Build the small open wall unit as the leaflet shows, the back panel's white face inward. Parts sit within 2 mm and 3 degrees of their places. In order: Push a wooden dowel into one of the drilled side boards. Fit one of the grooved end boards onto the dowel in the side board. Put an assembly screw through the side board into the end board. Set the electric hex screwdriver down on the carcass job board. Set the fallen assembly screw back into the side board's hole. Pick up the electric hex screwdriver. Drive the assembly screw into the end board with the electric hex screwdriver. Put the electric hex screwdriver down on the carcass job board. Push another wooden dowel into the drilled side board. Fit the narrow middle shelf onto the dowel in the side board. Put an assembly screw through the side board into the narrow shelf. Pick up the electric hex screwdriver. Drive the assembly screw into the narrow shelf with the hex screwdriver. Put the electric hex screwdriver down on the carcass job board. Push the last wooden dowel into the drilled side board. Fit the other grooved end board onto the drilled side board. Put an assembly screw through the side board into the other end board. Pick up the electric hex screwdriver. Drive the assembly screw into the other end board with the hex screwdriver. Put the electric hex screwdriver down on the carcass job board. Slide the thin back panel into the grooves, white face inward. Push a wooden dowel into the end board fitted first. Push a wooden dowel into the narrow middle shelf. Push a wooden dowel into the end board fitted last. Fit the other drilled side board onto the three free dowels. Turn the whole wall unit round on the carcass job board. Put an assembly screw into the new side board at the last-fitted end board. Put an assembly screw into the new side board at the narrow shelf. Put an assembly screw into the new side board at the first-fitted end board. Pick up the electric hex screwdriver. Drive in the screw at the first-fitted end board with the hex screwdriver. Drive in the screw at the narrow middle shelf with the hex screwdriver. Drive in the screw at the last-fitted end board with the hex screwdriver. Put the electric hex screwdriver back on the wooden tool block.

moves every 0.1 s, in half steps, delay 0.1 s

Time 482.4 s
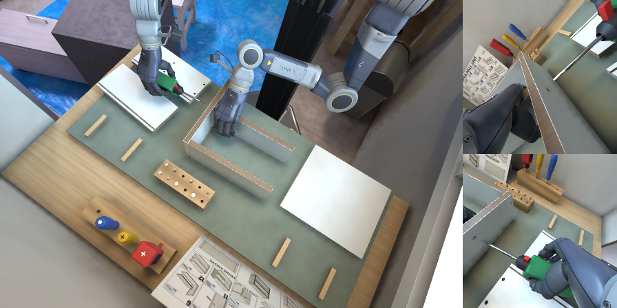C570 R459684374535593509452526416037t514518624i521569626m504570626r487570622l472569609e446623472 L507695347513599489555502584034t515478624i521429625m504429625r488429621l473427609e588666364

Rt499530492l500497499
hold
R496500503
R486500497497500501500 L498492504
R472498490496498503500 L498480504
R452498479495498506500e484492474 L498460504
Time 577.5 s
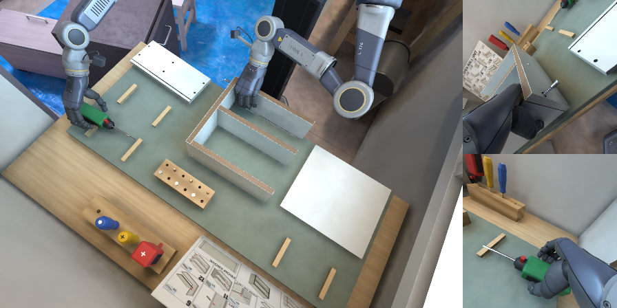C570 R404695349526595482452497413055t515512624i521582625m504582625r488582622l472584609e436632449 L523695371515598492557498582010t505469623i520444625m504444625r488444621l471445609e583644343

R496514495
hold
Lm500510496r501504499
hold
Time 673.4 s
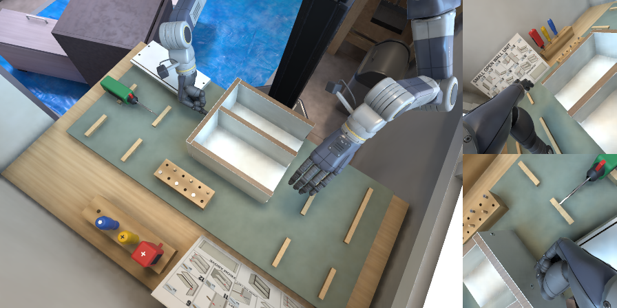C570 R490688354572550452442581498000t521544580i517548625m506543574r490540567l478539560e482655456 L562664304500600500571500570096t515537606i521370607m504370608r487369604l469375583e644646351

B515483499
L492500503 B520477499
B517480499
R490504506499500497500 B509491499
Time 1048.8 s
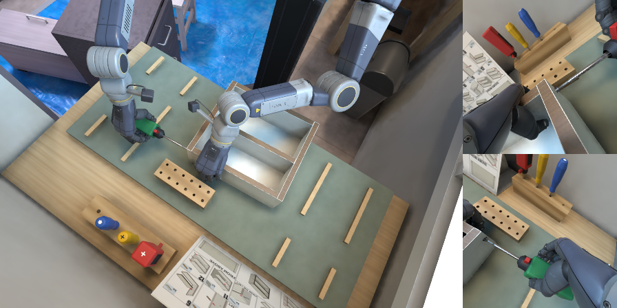C570 R448683335537590525459539418036t515519625i522569625m504570625r487569622l472567609e435611422 L493697310503600503549496587010t516470624i524445625m503445625r487445621l472446609e578652354

hold
Li498517492r501504498
R512502499
hold
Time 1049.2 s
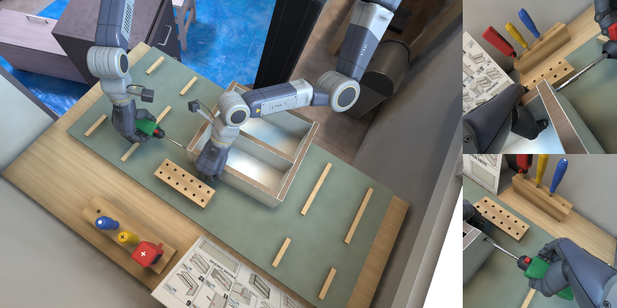C570 R449683335537590525459539418036t515519625i522569625m504570625r487569622l472566609e435611422 L493697310503600503549496587010t515470624i524445625m503445625r487445621l472446609e578652354

R511500497 Li496515494
R511500497e508490477
Re508490477 Le509500496
Li496516493l502502500
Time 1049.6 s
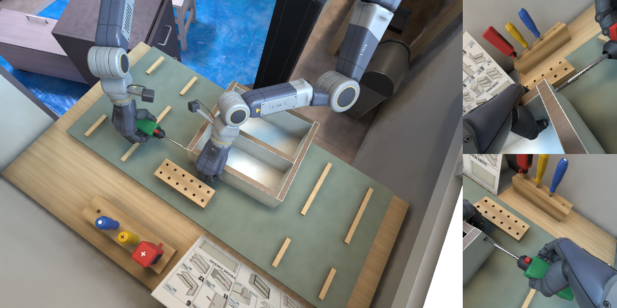C570 R449683335537590524459539418036t515519625i522569625m504570625r487569622l472566609e435611422 L493697310503600503549496587010t515470624i524445626m503445625r487445621l472446609e578652354

hold
Li497517492
Li498519491
hold
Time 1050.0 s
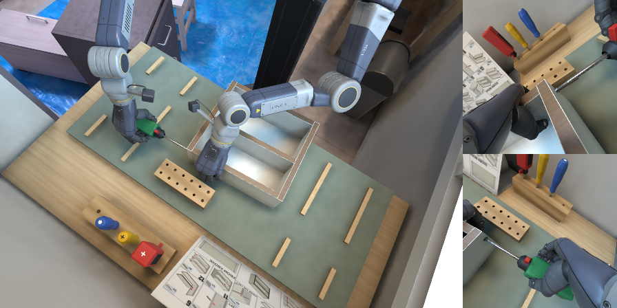C570 R449683335537590524459539418036t515519625i522569625m504570625r487569622l472566609e435611422 L493696310503600503549496587010t515470624i522445625m503445625r487445621l472446610e578651353

R511502497
Li500521490l501503499
hold
hold
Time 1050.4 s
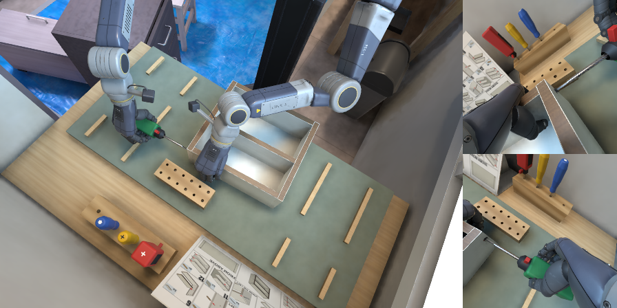C570 R449683335537590524459539418036t515519625i522569625m504570625r487569622l472566609e435611422 L492696310503600503550496587010t515470624i521445625m503445625r487445621l472446610e578651353

Lt507469488i498519491
hold
Li497517492r500503498
hold
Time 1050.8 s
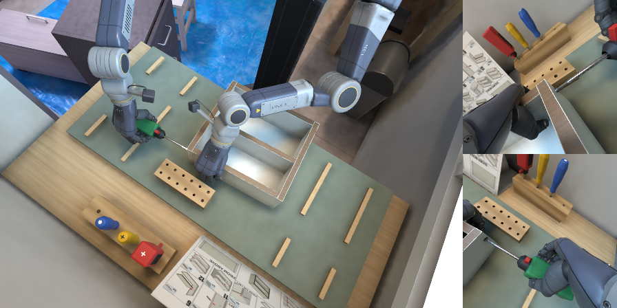C570 R449683335537590524459539418036t515519625i522569625m504570625r487569622l472566609e435611422 L493697310503600503549496587010t516470624i524445625m503445624r487445621l472446610e578651353

hold
Li499520490r501503499
hold
hold
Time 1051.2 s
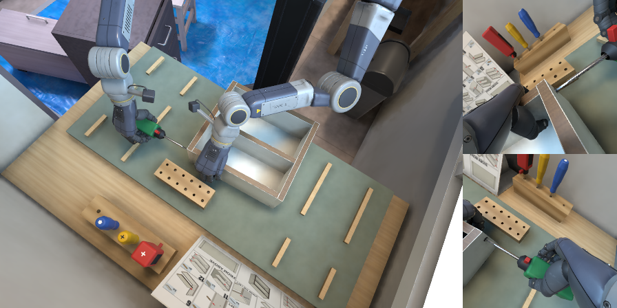C570 R449683335537590524459539418036t515519625i522569625m504570625r487569622l472566609e435611422 L493696310503600503550496587010t515470624i523445625m503445625r487445621l472446610e578651353

Lt506469487i496516492
hold
Rm500487497r501493498l501497500
Li499519491m501508497
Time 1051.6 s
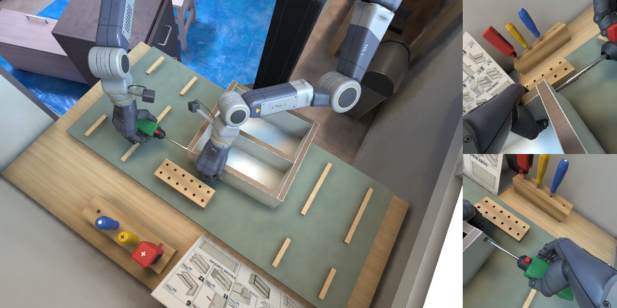C570 R449683335537590524459539418036t516519625i522569625m504570625r487569622l473566609e435611422 L493697310503600503549496587010t515470624i520445625m503445625r487445621l472446610e578651353

hold
Li500521490
R510500498i498476492r501494499 Li503523489l501503499
Li501522489
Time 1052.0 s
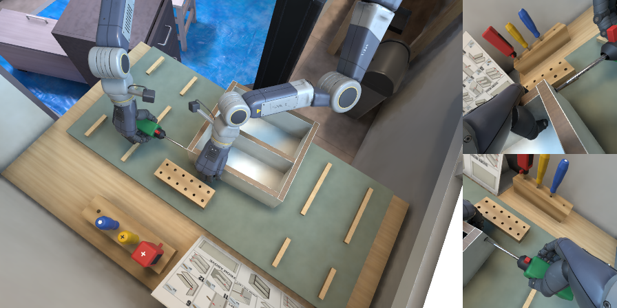C570 R449683335537590524459539418036t516519625i521569625m503570625r488569621l473566609e435611422 L493696310503600503550496587010t515470624i521445625m503445625r487445621l472446610e578651353

R510502498 Li499519491m501508496
hold
hold
Li501522489
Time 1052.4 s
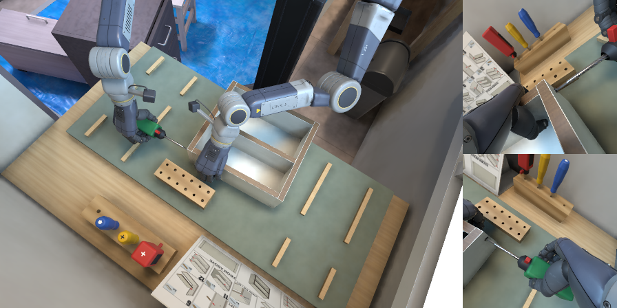C570 R449683335537590524459539418036t515519625i520569625m503570625r488569622l472566609e435611422 L493697310503600503550496587010t515470624i518445625m504445625r487445621l471447610e578651353

R510500498
hold
R511502497 Li498518491r500502499
hold
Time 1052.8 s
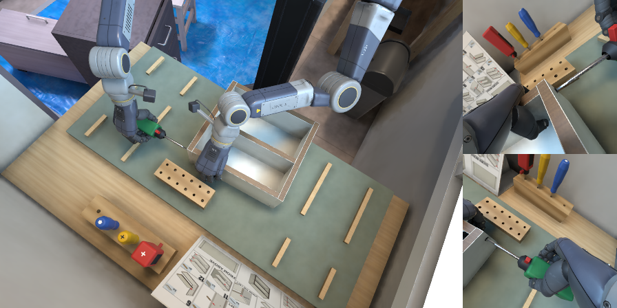C570 R450683335537590524459539418036t515519625i520570625m503570625r488569622l472566609e435611422 L493697310503600503549496587010t516470624i524446625m504445625r487445621l472447610e578651353

Li496515493
Li492511495l501502499
hold
R511500497 Li495517492l502503499
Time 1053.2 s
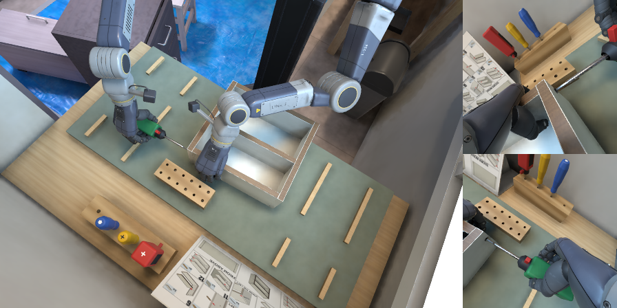C570 R450683335537590524459539418036t515519625i520570625m503570625r488569622l472566609e435611422 L493696310503600503549496587010t515470624i523445625m504445625r487444621l471446610e578651353

Li497519492
Lt507470488i499521490
R511502497 Li503523489
hold
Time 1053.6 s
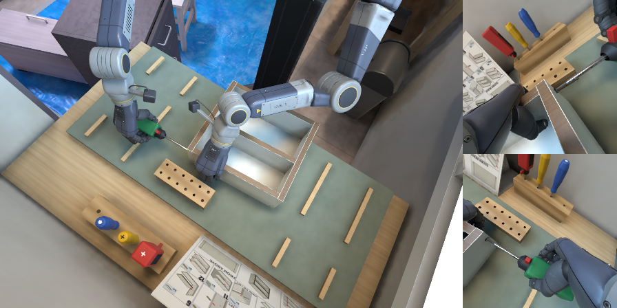C570 R450683334537590524459539418036t515519625i520569625m503570625r488569622l472566609e435611422 L493696310503600503549496587010t515470624i520445625m504445625r487445621l472446610e578651353

Li500520490
R513502498
hold
hold
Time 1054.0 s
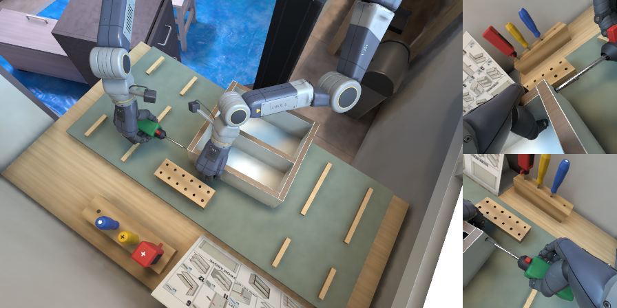C570 R450683334537590524459539418036t515519625i520570625m503570625r488569622l472566609e435611422 L493697310503600503549496587010t515470624i519445625m504445625r487445621l472446610e578651353

R512500495
hold
hold
R513502498
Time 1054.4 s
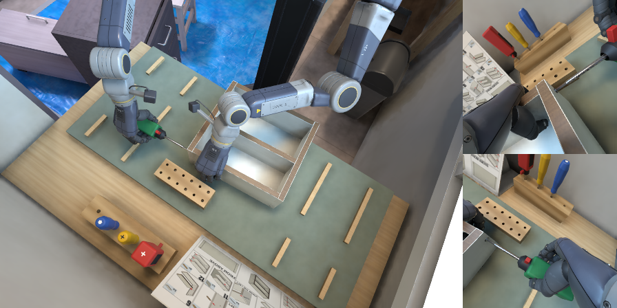C570 R450683334537590524459539418036t515519625i520569625m503570625r488569622l472566609e435611421 L493697310503600503549496587010t515470624i519445625m504445625r487445621l472446610e578651353

hold
hold
Li500521490r500501500l501503499
hold
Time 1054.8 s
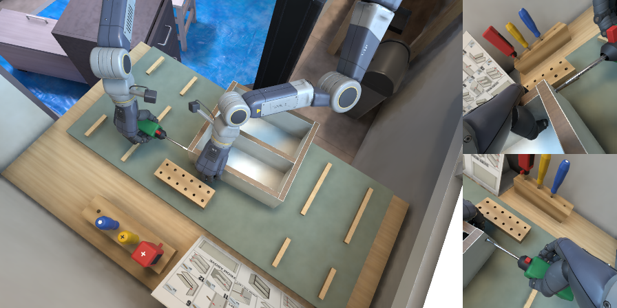C570 R450683334537590524459539418036t515519625i520569625m503570625r488569622l472566609e435611422 L493697310503600503549496587010t515470624i520445625m504445625r487444621l472446610e578651353

hold
Li498518491
hold
Li497516492r501502499
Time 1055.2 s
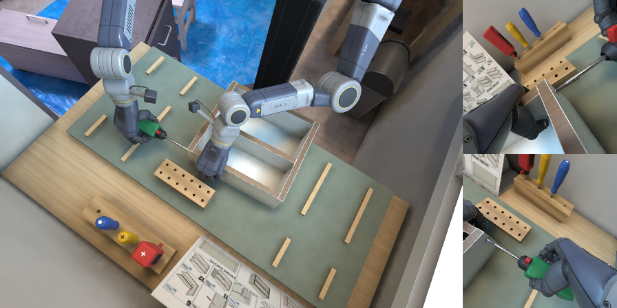C570 R450683334537590524459539418036t515519625i520569625m503570625r488569622l472566609e435611422 L493697310503600503549496587010t516470624i525446625m504445625r487444621l472447610e578651353

Li495514494
hold
Li496516493
Li496518492
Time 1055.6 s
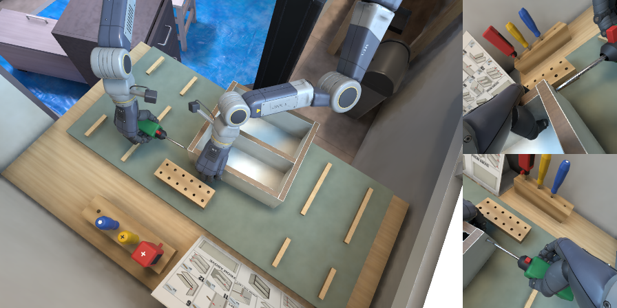C570 R450683334537590524459539418036t515519625i520570625m503570625r488569622l472566609e435611422 L493697310503600503549496587010t515470624i523445625m504445625r487444621l472446610e578651353

hold
Li499521490l502503499
Rt508553474i501476493m501487496r500494499 Li503524488
Li501523489r500501500
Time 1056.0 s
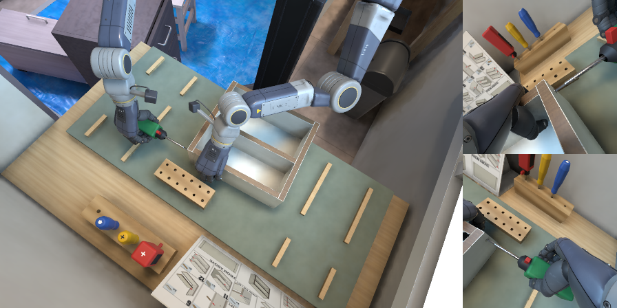C570 R450683334537590524459539418036t515519625i520570625m503570625r488569622l472566609e435611422 L493697310503600503549496587010t515470624i520445625m504445625r487444621l471447610e578651353

Li499520490
Li498519491
hold
hold
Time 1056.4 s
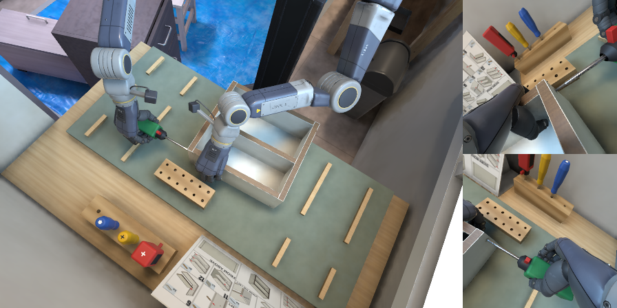C570 R450683334537590524459539418036t515519625i521570625m503570625r488569622l473566609e435611421 L493697310503600503549496587010t515470624i523446625m504445625r487444621l472446610e578651353

R510500498 Li496517492r500502499
hold
Li498519491
Li503524488
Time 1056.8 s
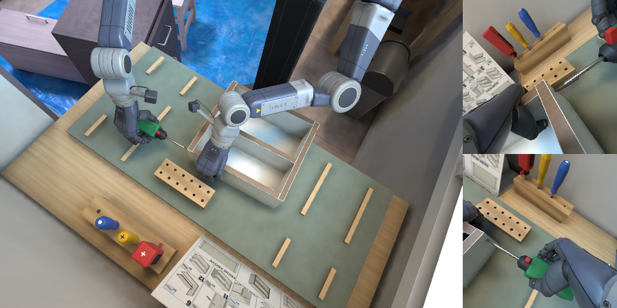C570 R450683334537590524459539418036t515519625i521570625m503570625r488569622l473566609e435611421 L493697310503600503549496587010t514470624i519445625m504445625r487445621l471447610e578651353

Li500522489r500501500
Li497517492
Li498518491
Li496516493r500502499l502503499
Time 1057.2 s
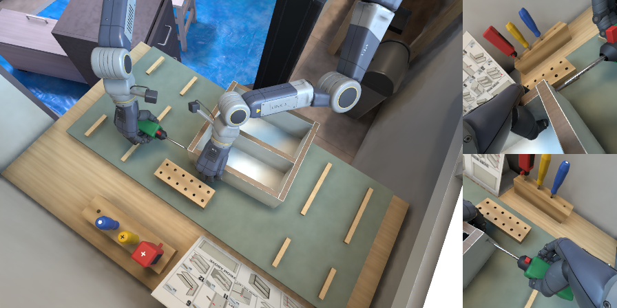C570 R450683334536590524459538417036t515519625i521570625m503570625r488569622l473566609e435611422 L493697310503600503549496587010t515470624i524445625m504445625r487444621l472446610e578651353

hold
Lt508470488i499521490
R510502498 Li496517492
hold
hold
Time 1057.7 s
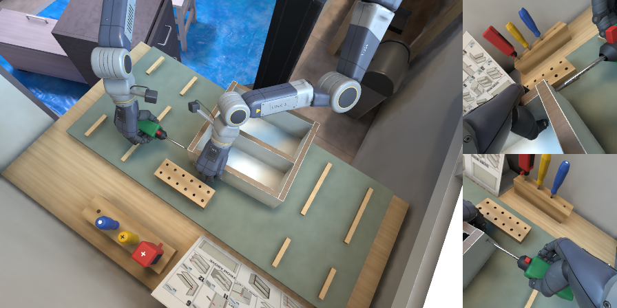C570 R450683334536590524459538417036t515519625i521570625m503570625r488569622l473566609e435611422 L493697310503600503549496587010t515470624i524445625m504445625r487445621l472446610e578651353

R512500499
hold
hold
R513502498
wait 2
